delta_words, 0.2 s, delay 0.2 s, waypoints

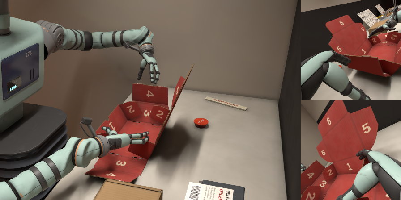R -78 574 949, 14 16 98, 99 8 -15, 81, tips 13 -31 89, 18 110 90, 3 110 91. L -16 532 1277, -20 90 -39, -60 21 77, 81, tips 13 11 103, 18 -88 105, 3 -89 105. Base. Camera 1467, 0 44 90, 100 0 0

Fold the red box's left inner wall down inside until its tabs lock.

R down 2 near 2 cw 1 tipleft 1t500500500i500500500m496500501 L left 2 down 35 near 6 tipaway 0t500500500i500499499m500500501 B500500500
